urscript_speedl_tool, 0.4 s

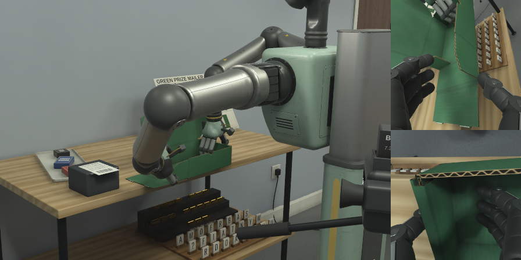R 85 518 1819, 8 99 10, -68 13 -72, 52, tips 0 -33 145, 23 35 146, 0 37 146, -23 37 146. L -77 474 1544, 23 34 91, 46 78 -41, 60, tips 0 40 145, 23 -38 147, 0 -38 147, -23 -38 146. Base. Camera 1302, 0 22 97, 100 -1 0

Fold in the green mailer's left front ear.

speedl(in_tool([0.000, 0.000, 0.000, 0.00, 0.00, 0.00]), a=5) # right
rq_move(142) # right
set_thumb([0.000, 0.000, 0.000]) # right
set_index([0.000, 0.006, 0.001]) # right
set_middle([0.000, 0.004, 0.002]) # right
set_ring([0.000, 0.004, 0.001]) # right
speedl(in_tool([-0.002, -0.003, 0.006, 0.00, 0.00, 0.00]), a=5) # left
rq_move(134) # left
set_thumb([0.000, 0.000, 0.000]) # left
set_index([0.000, 0.000, 0.000]) # left
set_middle([0.000, 0.000, 0.000]) # left
set_ring([0.000, 0.000, 0.000]) # left
set_base([0.000, 0.000, 0.000])
